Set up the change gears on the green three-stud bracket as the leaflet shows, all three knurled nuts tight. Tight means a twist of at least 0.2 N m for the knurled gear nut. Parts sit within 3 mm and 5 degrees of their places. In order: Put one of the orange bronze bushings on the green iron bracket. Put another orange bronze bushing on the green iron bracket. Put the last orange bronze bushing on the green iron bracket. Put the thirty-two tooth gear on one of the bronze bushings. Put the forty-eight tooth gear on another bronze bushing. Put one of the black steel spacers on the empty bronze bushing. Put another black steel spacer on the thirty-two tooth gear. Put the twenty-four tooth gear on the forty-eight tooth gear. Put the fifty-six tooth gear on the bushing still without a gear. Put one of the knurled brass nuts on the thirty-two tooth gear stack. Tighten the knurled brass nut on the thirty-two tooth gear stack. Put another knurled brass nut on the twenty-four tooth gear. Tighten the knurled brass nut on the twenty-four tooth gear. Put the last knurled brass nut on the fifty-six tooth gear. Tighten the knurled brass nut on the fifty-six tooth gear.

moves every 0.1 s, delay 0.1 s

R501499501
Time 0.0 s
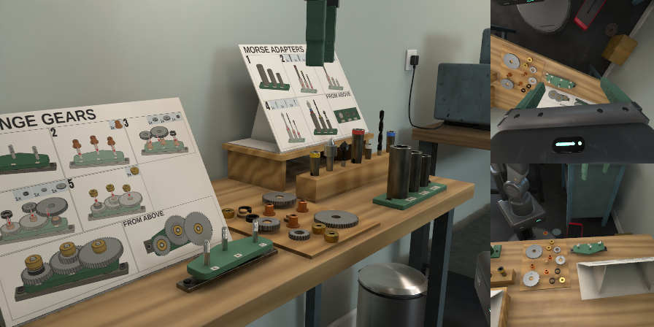C514 R525507417500600500473500404110e614450440

R501500502500501500500
R500501505499503501500
R500502510498506501500
R500503515498510502500
R499505519497514503500
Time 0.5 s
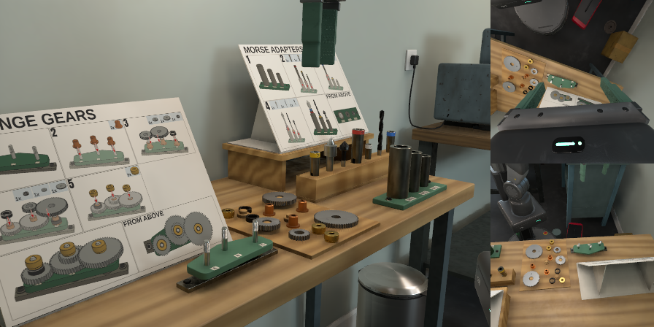C514 R524508420499600498467498406110e615450441

R499506522496516503500
R499506523496517503500
R499507523496518503500
R499507523496518503500
R499506523496517503500
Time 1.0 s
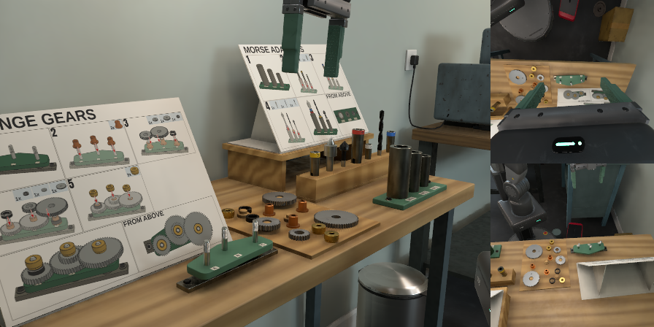C514 R523512432492599492439489422110e620449446

R498507523496517503500
R498508523496518502500
R498507523496518502500
R499507523496517503500
R499507522496517503500
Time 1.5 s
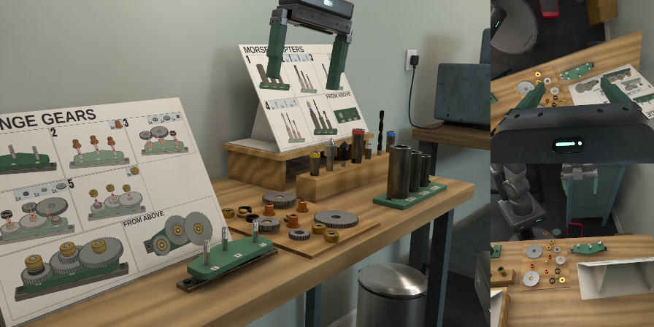C514 R522516444484598489417480448110e623448449

R498508522496517502500
R498508522496517502500
R498508522496518503500
R498508522495518503500
R498509523495517502500
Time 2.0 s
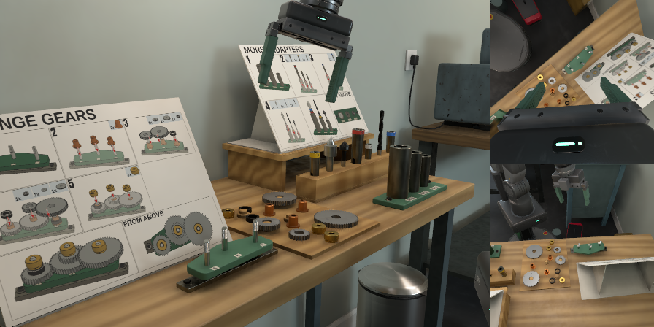C514 R521521457475596487406473480110e626448450

R498509523496517502500
R498509522496517502500
R498509522495517502500
R498510522495517502500
R498511522495518502500
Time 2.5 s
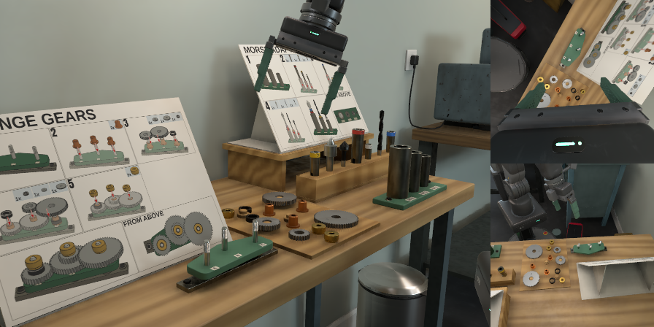C514 R520526469467594487406469514110e626448452

R499511522495518502500
R499511522495517502500
R498511521495517502500
R498512522495517502500
R498513522495517502500
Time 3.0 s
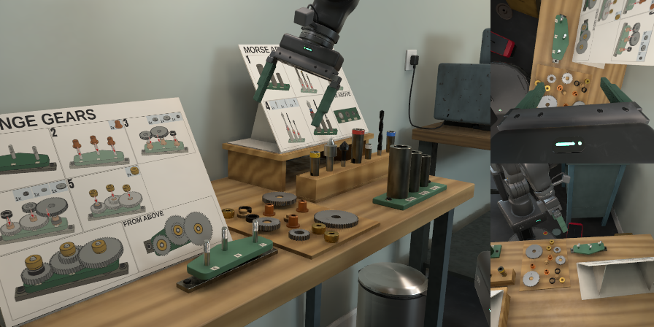C514 R518533481460591490418469548110e623448453

R498513521495517502500
R499514521494517502460
R499515521494517502460
R498515521494517502460
R499516520494517502460
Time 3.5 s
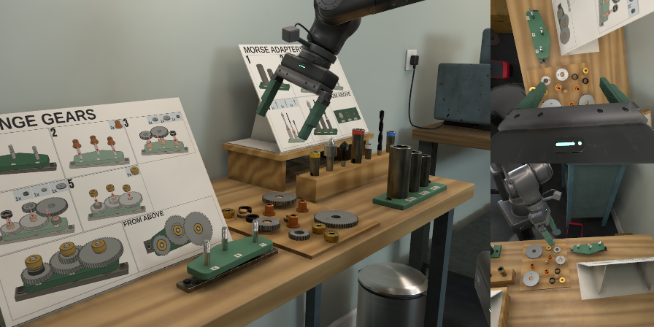C514 R517541493454589494439474575096e619449456

R499517520494517501460
R499518519494517501460
R499519519494517502500
R499521518494517502500
R500522516494517501500
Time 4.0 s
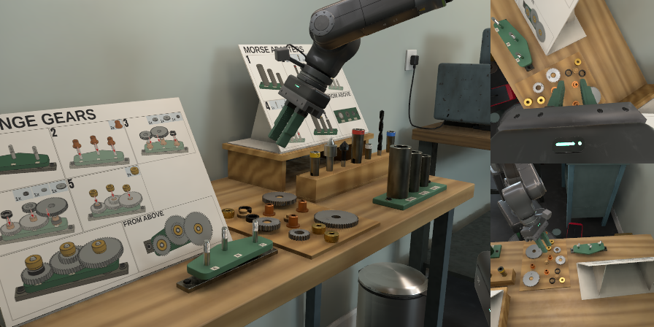C514 R516551504450587499468483593030e612451460

R500524514493517501500
R500525513493516501500
R500524511494515501500
R500522507495513500500
R500519504496510500500
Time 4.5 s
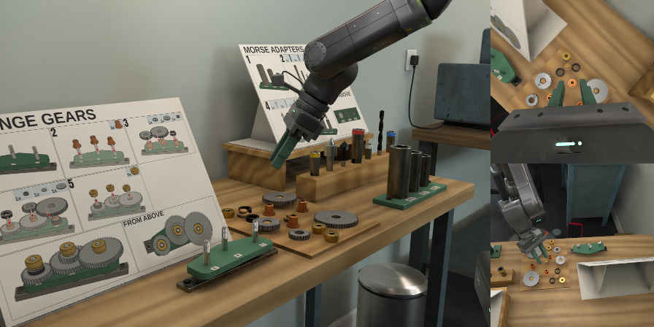C514 R516565512449586503498495600030e604454466

R500516503496508500500
R501512501497505500500
R501509500499502499500
R501505500
R501502499
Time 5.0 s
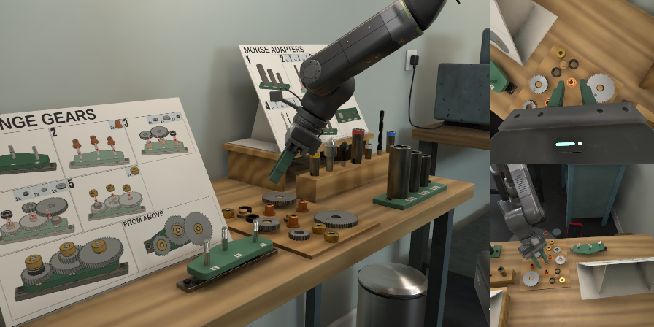C514 R516572513451587504508500600030e598456469

hold
hold
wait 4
R501498499
hold
hold
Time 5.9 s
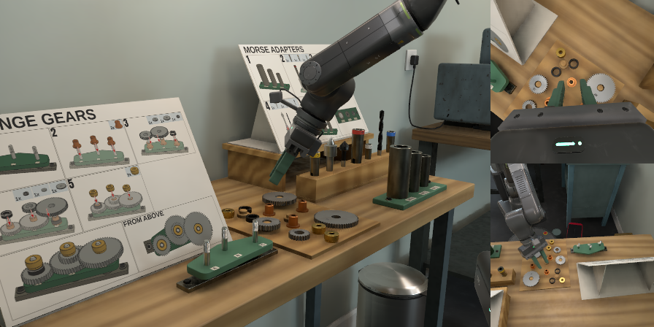C514 R516572513451587504508500600030e598456469

R501501500
R500504500
R498507499
R495514498
R494521498
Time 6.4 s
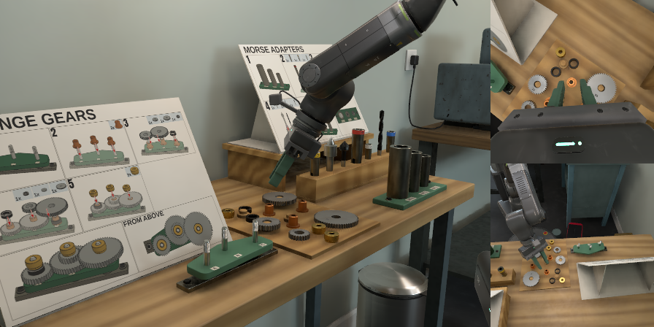C514 R516574513451587504508500600030e596457469

R494523498
R496521498
R498517499500500500500
R501514499
R501509500
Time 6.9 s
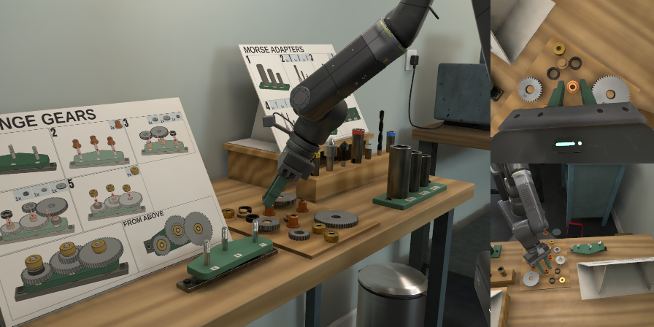C514 R513586512451587504508500600030e587462473

R501505500
hold
hold
R501499499500500500478
hold
hold
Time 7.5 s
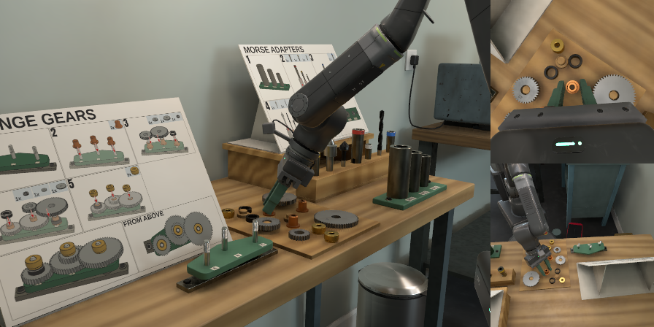C514 R513589512451587504508500600030e585463474

hold
hold
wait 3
R501494500
R501487499
R499478494500498500500
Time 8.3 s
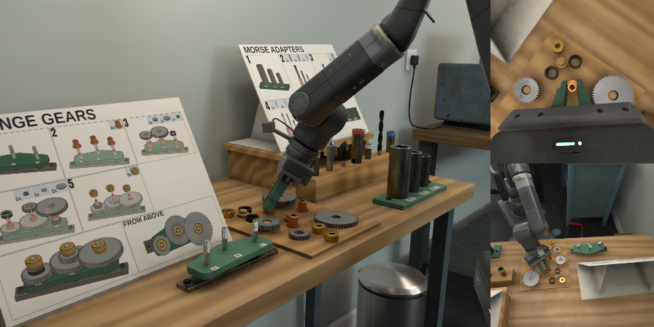C514 R513587512451587504508500600018e586463473

R496472487500495500500
R492472474500493500500
R487476462500491500500
R484483454500490500500
R483488452500490500500
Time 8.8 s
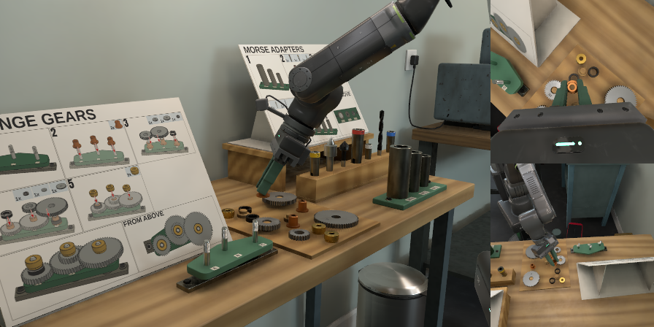C514 R508574499451587498496500600018e593458466

R483492450500491501500
R483493450500490501500
R484493450499490500500
R484493451499490500500
R483493451500490500500
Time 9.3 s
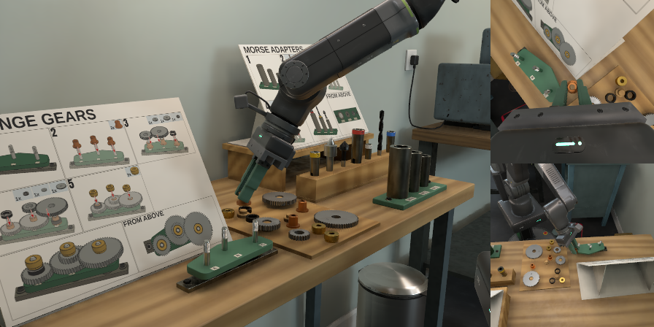C514 R498570471452587489478500597018e592457456

R483493451500490500500
R484493452499490501500
R485494454499491501500
R486496458499492500500
R488500465500493500500
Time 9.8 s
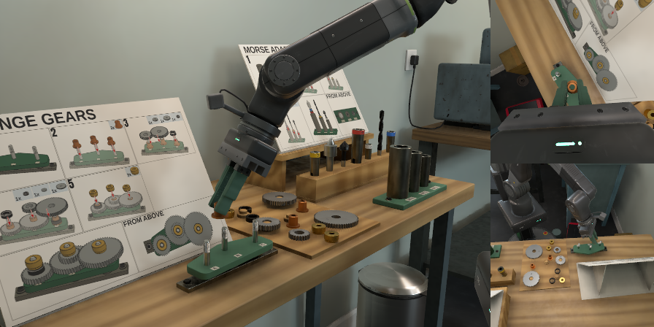C514 R488567445455587481460500592018e588459448

R492507476500494500500
R496511485500496501500
R499510493
R501507498
R501503501499500500500
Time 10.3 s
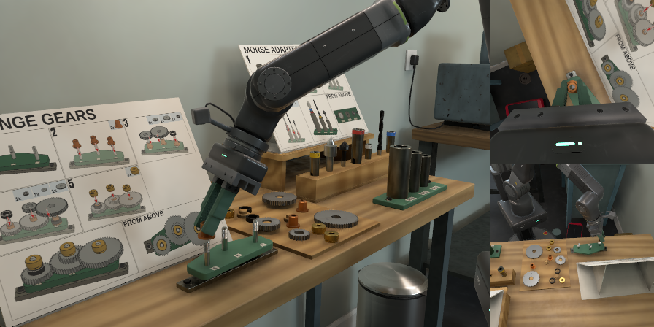C514 R484571435456587478454499589018e583462443

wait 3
R501499500
hold
R501501500
R501502501
R501503501
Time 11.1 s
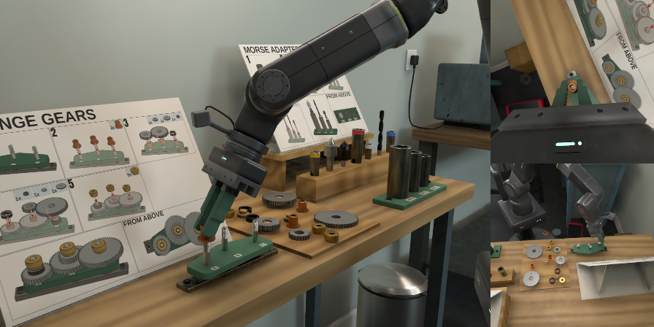C514 R484572435456587477454500589018e582462443

R501504501
R501504500
R501504500
R502504500
R502504500
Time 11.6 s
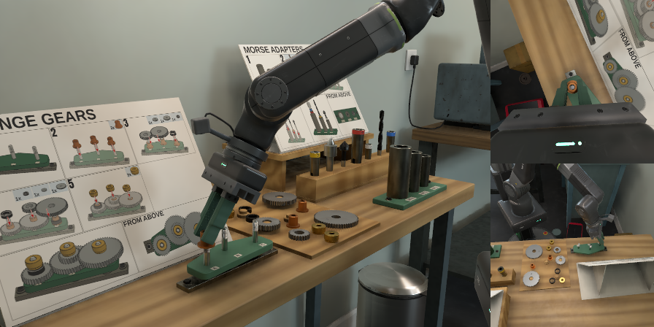C514 R484575435456587477454500589018e581463443

R501504500
R501504500
R501504501
R501504501
R501506501
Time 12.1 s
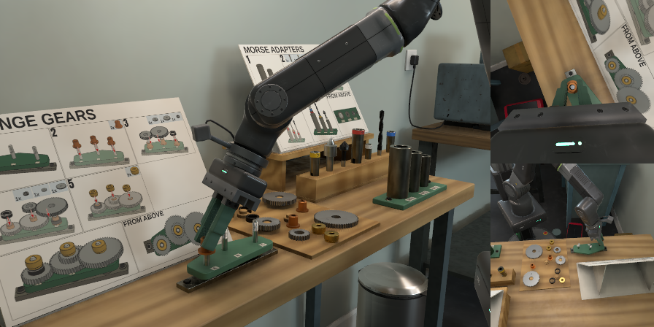C514 R484577435456587477454500589018e579464443

R501499500
hold
hold
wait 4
R501499501
R502500501
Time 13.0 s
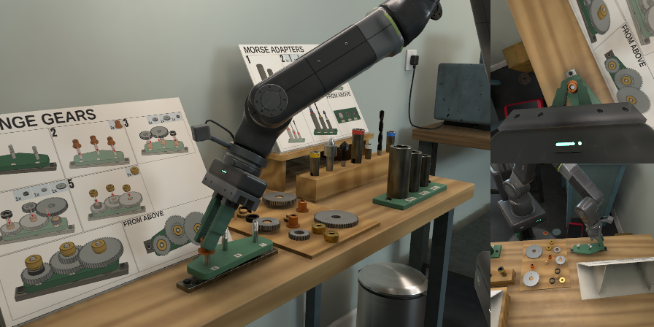C514 R484577435456587477454500589018e579464443

R502502501
R501503501
R501504500
R501505500
R501505500
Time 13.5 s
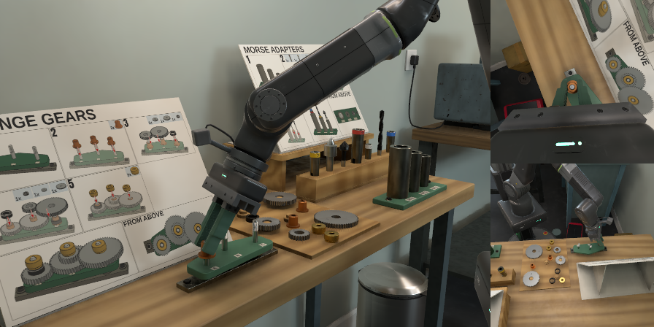C514 R484579435456587477454500589018e578465443

R501504501
R501504501
R501504500
R501505500
R501504500
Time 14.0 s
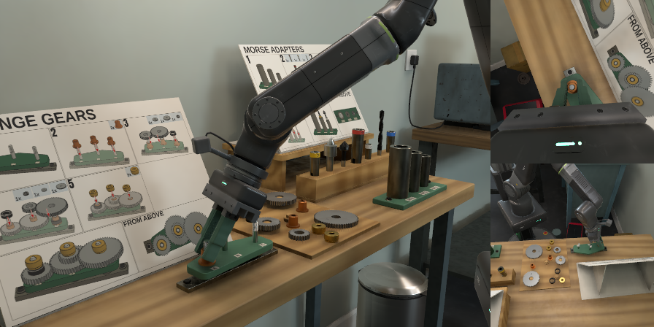C514 R484582435456587477454500589018e577466443

hold
hold
R501500501500500500510
R501500501500500500509
hold
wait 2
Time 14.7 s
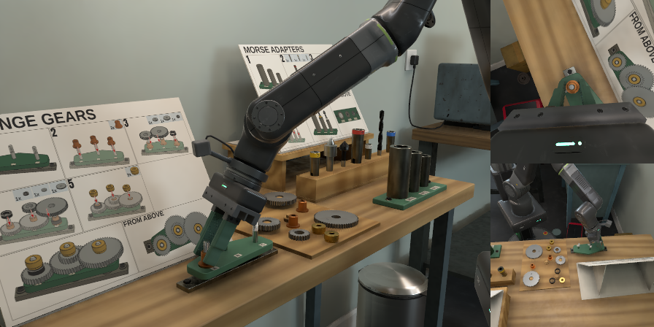C514 R484583435456587477454500589027e576466443

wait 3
R501493500
R501486500
R502476501
R503470503500501500503
R508473513500504500500
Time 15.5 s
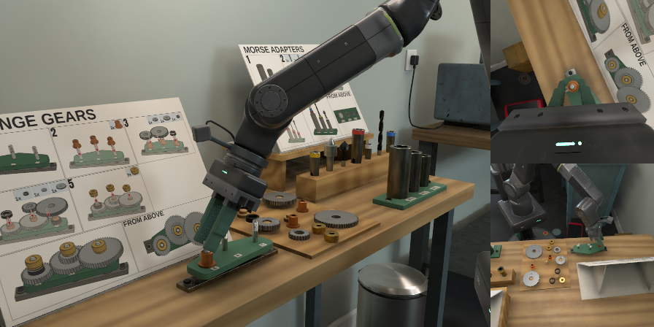C514 R485576436456587477454500589027e579464443

R514482524500507500500
R520492537500509500500
R525498545500511500500
R528501549500513500500
R528502549501513500500
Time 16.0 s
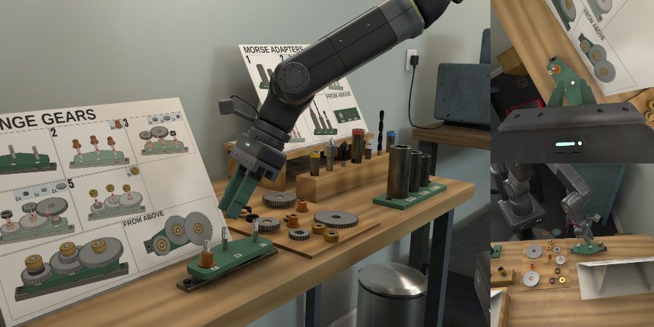C514 R495570453453587484469500595030e590458448

R528502549501512499500
R528502550500512499500
R528503550500513500500
R528503549501513500500
R528502549501513500500
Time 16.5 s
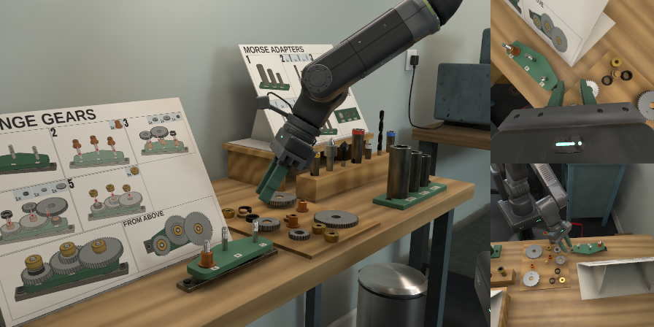C514 R510571481451587496492501600030e598454456

R528502549501513499500
R528503549501512499500
R527503548501512500500
R524503544500511500500
R521505537500510499500
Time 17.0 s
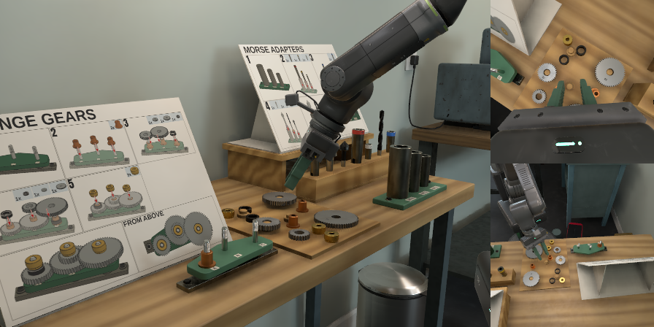C514 R525573507452587508516500599030e604453464

R516509528501508499500
R511512519501506500500
R506512510
R503509503
R501504500500501500500
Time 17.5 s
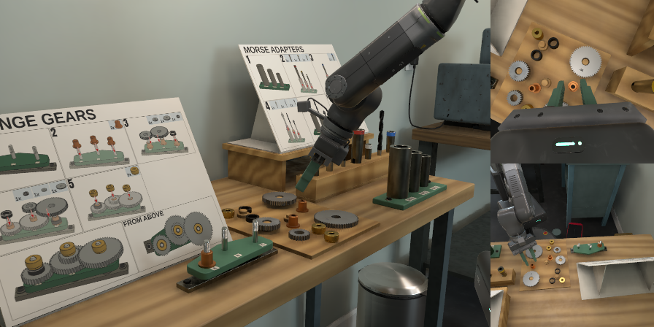C514 R532578518453587513526500596030e602455470

hold
hold
R500503499
R500507499
R500512500
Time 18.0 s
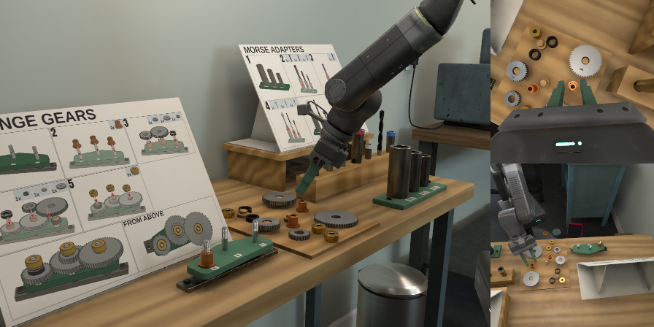C514 R532580518453588513527500596030e601455470

R499516500
R500516499501500499500
R501512499
R501508499500500500500
R500504500
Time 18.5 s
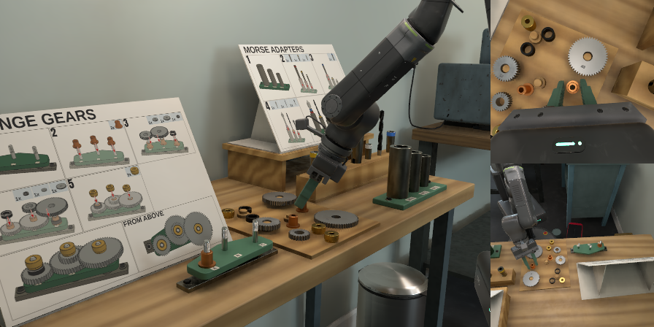C514 R531588518454588514527499596030e595458473

hold
hold
R501499500500500500477
hold
hold
hold
